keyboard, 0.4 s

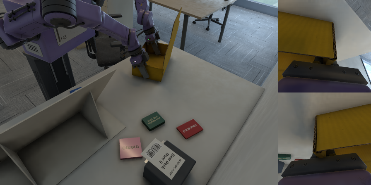R 67 571 718, 44 89 -14, 32 -1 95, 13. L 143 571 941, 44 89 -13, 32 -2 95, 13. Base. Camera 596, 4 70 71, 100 -5 0

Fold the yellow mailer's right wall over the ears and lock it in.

R> d21 r1 s106 x7 L> d19 f2 s105 q1 x8
